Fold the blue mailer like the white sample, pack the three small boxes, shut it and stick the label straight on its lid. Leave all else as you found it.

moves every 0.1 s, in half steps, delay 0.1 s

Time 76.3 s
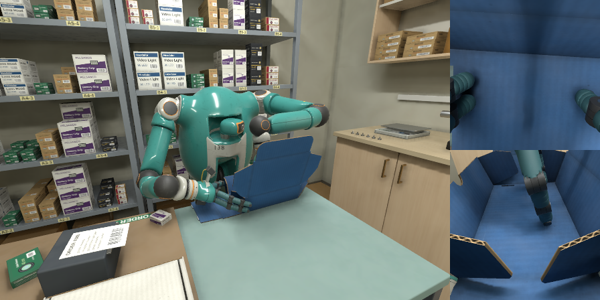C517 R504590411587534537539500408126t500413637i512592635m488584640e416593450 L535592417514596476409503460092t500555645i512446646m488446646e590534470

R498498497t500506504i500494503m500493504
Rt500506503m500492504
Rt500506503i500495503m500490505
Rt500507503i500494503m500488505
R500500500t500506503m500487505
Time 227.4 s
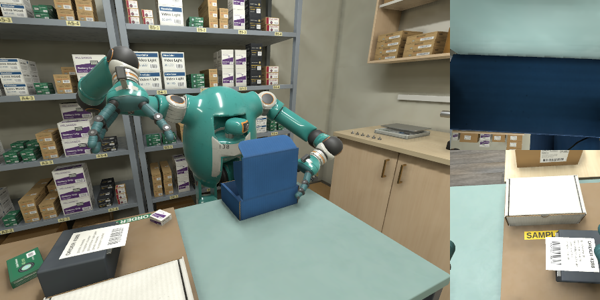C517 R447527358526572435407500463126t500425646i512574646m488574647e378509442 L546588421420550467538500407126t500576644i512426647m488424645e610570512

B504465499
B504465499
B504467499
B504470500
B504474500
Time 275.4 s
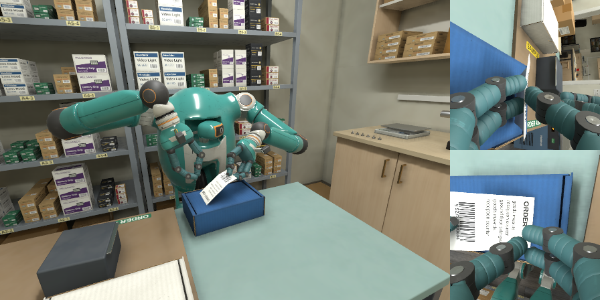C517 R474561389534594495417528452000t500491645i512507646m488508646e382524404 L501566400453538420457411484000t500507645i512493646m488494646e580571493

R525526514461498518500i500507500 L504518502515496477500
R525526514461498518500t500498500i500503500 L507522503514498475500
R525526514460496516500 L507522503511498477500
R525526514460496516500 L504520502509500479500
R522524514463498517500 L500516500510500480500
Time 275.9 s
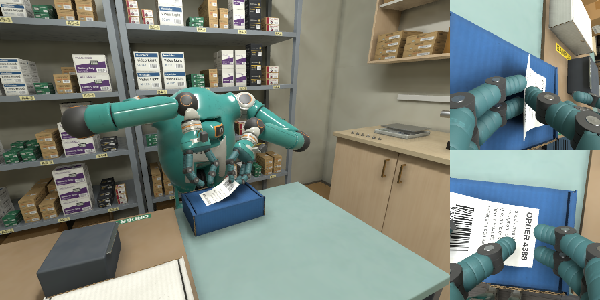C517 R481568393520590461416494445016t500483645i512516647m488516647e395522400 L502572400465555424440425473000t500507645i512493646m488494646e580566486

R513514508478500511500 L497508500506500488500
R504504502492500503500 Li500505498m500509495
L500500500
hold
hold
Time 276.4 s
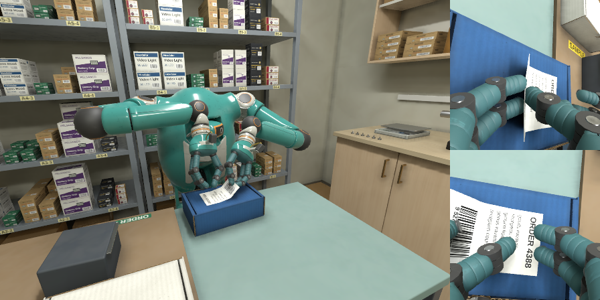C517 R483570394514584448417482447016t500483645i512516647m488516647e404523399 L502573400469560426434430471000t500507645i512494646m488494645e579563482

hold
R504516502
R508532504
R509538506
R509534506
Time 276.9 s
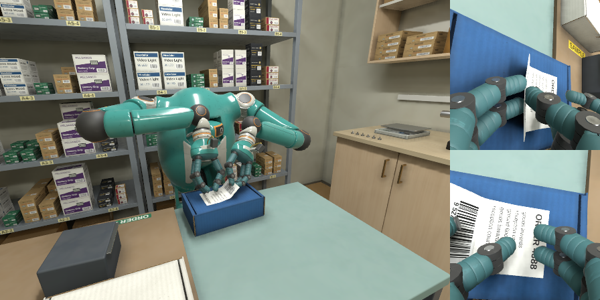C517 R484575394514585449417482447016t500483645i512516647m488516647e405525399 L502573400469560426434430471000t500507645i512493646m488494645e579563482

R505520504 L500500500
R500516500t500497502
Rt500496502
Rm500499500
Rt500495503
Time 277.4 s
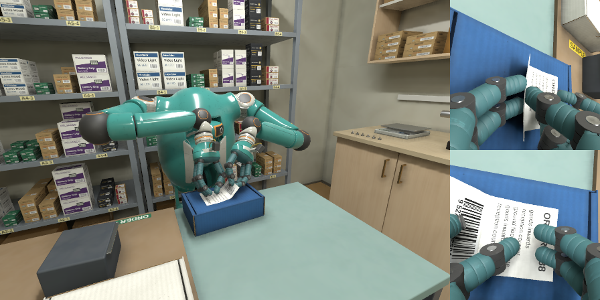C517 R485577395515584448417482447013t500486644i512516647m488517647e407527399 L502574401469560426434430471000t500507645i512494646m488494645e579563483

Rt500494503
Rt500493503m500498500 Lt500494498i500504499m500507497
Lt500498499i500501500m500503499
Rt500492503 Lt500501500i500499500m500499500
Rt500491504 Lt500502500i500498500m500498500
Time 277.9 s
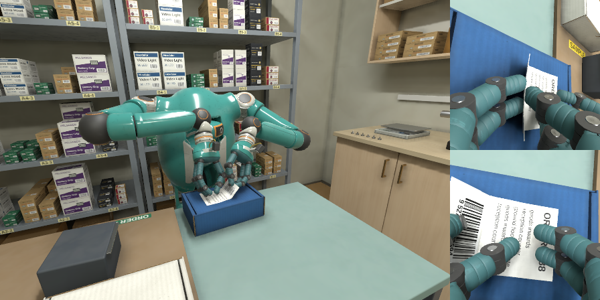C517 R485577395515584448417482447013t500486644i512516647m488517647e407527399 L502574401469560426434430471000t500507645i512493646m488493646e579563482

Rm500497500 Lt500503500i500497500m500497500
Rt500490504 Lt500504500i500496500m500495500
Lt500509500i500491500m500490500
Rt500489503 Li500491499m500489500
Rt500488503 Li500492499m500489500
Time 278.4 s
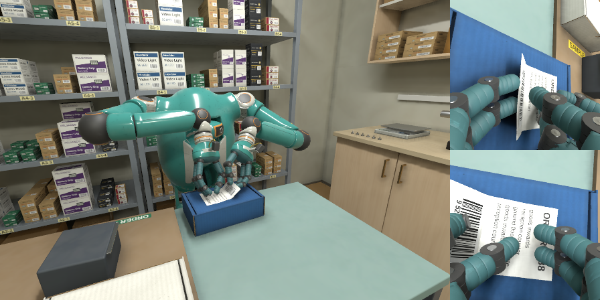C517 R485577395515584448417482447013t500486645i512516647m488516647e407527399 L502573401469560426434430471007t500512645i512487647m488488646e579563482

Li500495499
Rt500488504m500498499 Lm500499500
Rt500488504 Li500499500m500500501
Rt500487504 Li500502500m500501501
L508500501i500503500
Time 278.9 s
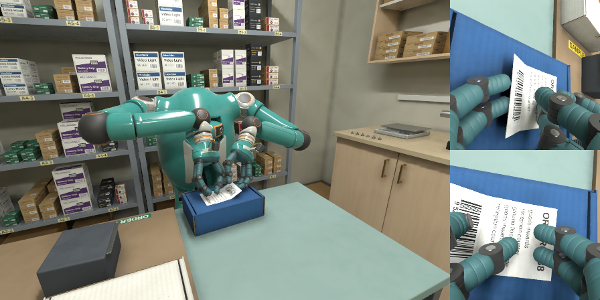C517 R485577395515584448417482447013t500485645i512516647m488515646e406527399 L502573401469560426434430471021t500518645i512479646m488481646e579563482

Rt500486504 L513500505i500503500m500502500
L516498506i500502500
L517496507
Rt500485504m500499500 L524496510
Rm500501500 L531496512
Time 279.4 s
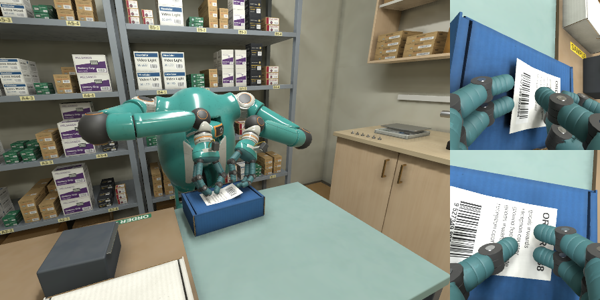C517 R485577395515584448417482447014t500485645i512516647m488515646e406527399 L506573403469560426434430471018t500518645i512482646m488483646e581562485

Rt500485504m500501500 L535494512
L533494511
L520496508
hold
hold
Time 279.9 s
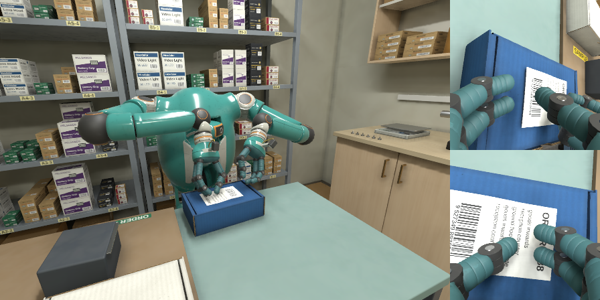C517 R485577395515584448417482447014t500485645i512516647m488515646e406527399 L513571406469560426434430471018t500518645i512482646m488483646e587560492

Rt500485505
hold
hold
L500502497
hold
Rt500484504 L502502496
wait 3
R504516499512502503500t500476503i500508500m500509501 L506504498513516505500t500496500i500504500m500505500
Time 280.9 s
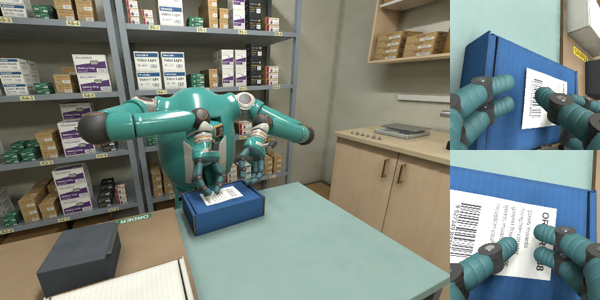C517 R485577395515584448417482447014t500484645i512516647m488515646e406527399 L513572405469560426434430471018t500518645i512482646m488483646e587560492

R509514499523504505500t500465501i500516500m500517501 L510506497527532510500
R512514499529504506500t500452498i500523500m500524501 L515504494530536515500t500496500i500504500m500505500
R513516501529506506500t500444493i500527499m500527499 L514502495530536515500t500496500i500504500m500505500
R512518499527508507500t500445490i500528499m500528499 L512502496530536515500t500496500i500504500m500505500
R510516500525508507500t500456489i500522499m500522499 L510504497528534515500t500496500i500504500m500505500
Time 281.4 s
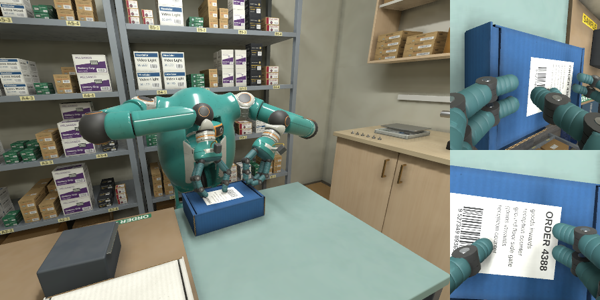C517 R486577394511592464415490448066t500454644i512537647m488537647e407527399 L515573405448569450434430472009t500513645i512486646m488488647e589551491

R508512497523510508500t500482496i500514500m500516500 L506510498517522510500t500496500i500504500m500505500
R505510497523510508500t500514507m500514500 L499516498t500496500i500504500m500505500
R502510496525510507500t500522509m500513500 L496522501t500496500i500504500
R503510498525512504500t500521507m500511499 L497520500t500497500i500504500
R505508497521510502500t500513503m500508499 L500514500t500498499i500501499m500502499
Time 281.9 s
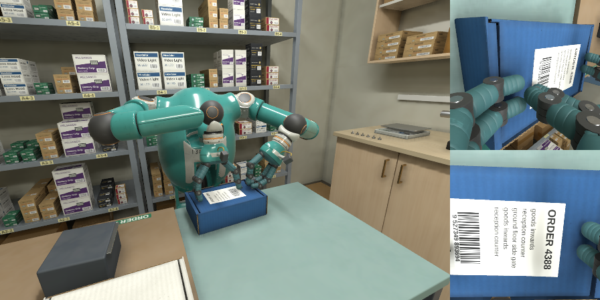C517 R489578395503598482412494453118t500423641i512559647m488557647e414527399 L517576405436570469435429474000t500508645i512492646m488494647e587552487

R505508497514508502500t500510503i500499500m500502500 Lt500489495i500508497m500509496
R502508496508506501500t500515503i500493501m500491502 Lt500485492i500510496m500511495
R502508499t500522503i500485502m500482503 Lt500492496i500504499m500505498
R502510499t500529502i500478502m500476502 Lt500499500i500498501m500499500
R503510498m500479502
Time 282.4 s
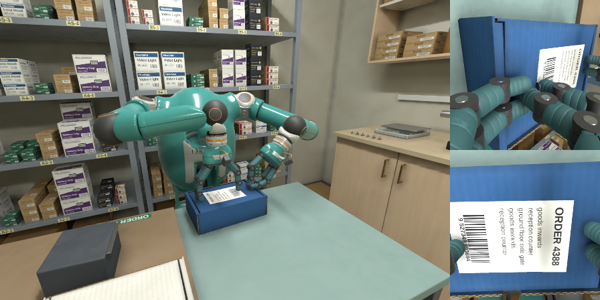C517 R491578395500600496409498458108t500436645i512560647m488563647e417528399 L517577405437571468434429474000t500504644i512497645m488499645e587552488

R500512497t500523501i500487501m500485501
R498514497t500515501i500497501m500495501 Lt500498499
R497514495t500505501i500504500m500502500 Li500499500
R497508495t500497499i500510499m500508499
R495484496t500494499i500511499m500509499
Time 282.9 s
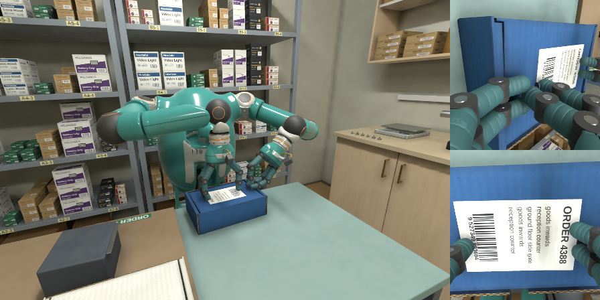C517 R492577396500600495409498458090t500443647i512549648m488552648e418528399 L517577405437571468434429474000t500506645i512496645m488498645e587552488

R495460496 L498502497
R499462498t500499499i500504499m500502499 L497478500
R500486500t500501500 L497456500
R500498500 L500462500
hold
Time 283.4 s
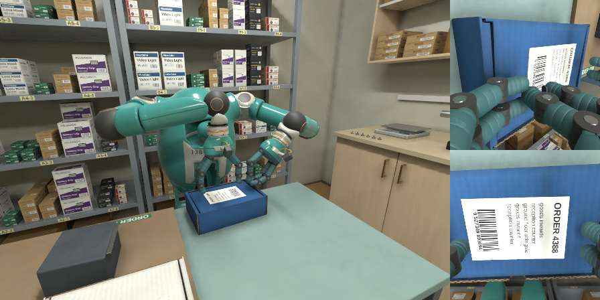C517 R492572395500600496409498459103t500439645i512559647m488560647e418525399 L516572405437571469434429474000t500505645i512495645m488497646e588550486

L500500500
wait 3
R500504500
L498504501
hold
hold
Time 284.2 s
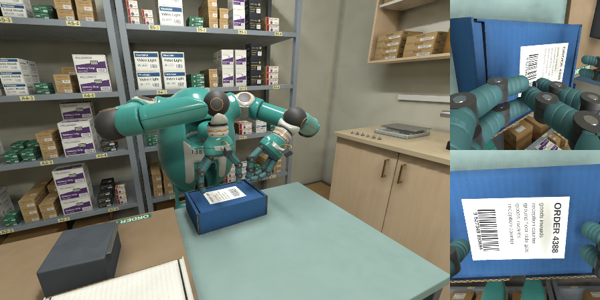C517 R492572395500600496409499459103t500440646i512559646m488559646e418525399 L516570405436571469435429474000t500505645i512495645m488497646e588549486

R500502500
Lt500498499m500502500
R494480499499500496500 L509496509t500501500i500497501m500498501
R489442498498498487500 L524488523t500516502i500483502m500484502
R468428496498498480500 L533482536t500530501i500472502m500469501
R434448493499496478500 L535482539t500532500i500468500m500466500
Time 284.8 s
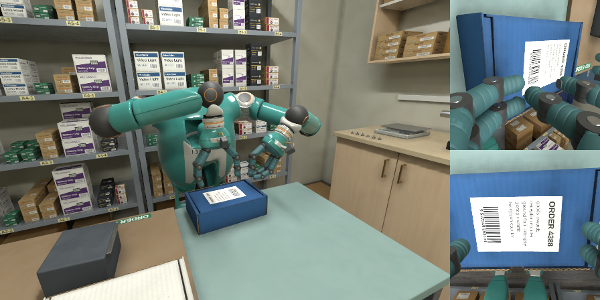C517 R490563395507600495409504458103t500440646i512559646m488559646e415522399 L520568408436571468435429474007t500513646i512487647m488490647e589548489

R410472488498496480500 L536484536t500524499m500475499
R402484487496498478500 L534482534i500487499m500486499
R400490488498498477500 L536482536
R401492489498496480500 L534480537
R403492488498496480500 L534480537
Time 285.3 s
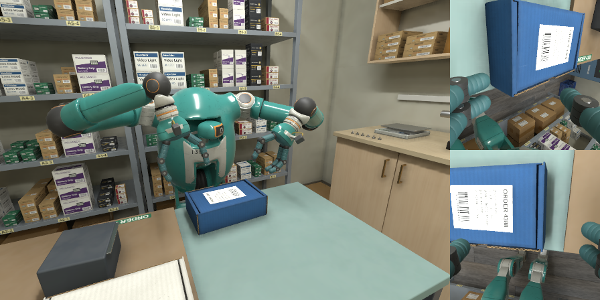C517 R466557392528596493413522456103t500440646i512559646m488559646e382522404 L529563418437570468435429473065t500542646i512460646m488460647e595544501

R403492486498498480500e378480577 L534482534
R426494489498498484500e409478568 L526486526502502499500
R465496496 L512494513
hold
L503502498
